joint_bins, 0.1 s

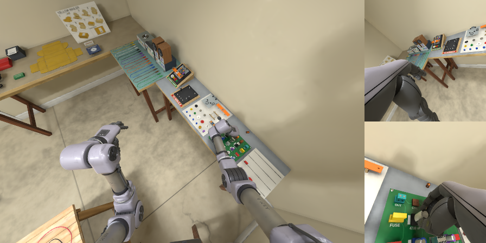R joints 23 1 46 -40 -73 100, 504 -392 59, -3 -3 -100, 4 -100 3, 15, tips 13 31 124, 22 62 125, 5 62 125, -12 42 57, -28 40 51. L joints 8 -1 139 2 -106 -9, 428 265 373, 7 6 -100, -99 15 -6, 96, tips 15 12 123, 26 -105 124, 5 -106 125, -16 -106 122, -40 -102 103. Torso joints 738. Base. Head -6 64. Camera 221 -6 930, 43 -4 -90, -10 -100 0

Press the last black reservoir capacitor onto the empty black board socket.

128 128 126 128 129 129 2 128 127 130 128 129 129 128 129 129 128 128 128 128 128 128 128 128 128 128 128 128 255 128 128 128 128 128 128 128 128 128 128 128 128 128 128 128 128 128 128 128 128 128
